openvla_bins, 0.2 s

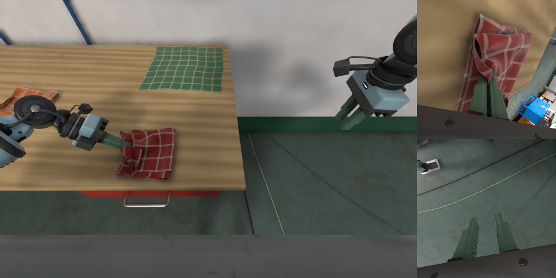R 349 -48 443, 0 57 82, 9 -82 57, 25. L -253 22 525, 72 40 57, 70 -42 -58, 3. Base. Head 0 55. Camera 1276, 0 -57 -82

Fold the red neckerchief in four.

128 128 128 128 128 128 58 124 130 131 128 130 126 10 128 128 128 128 128
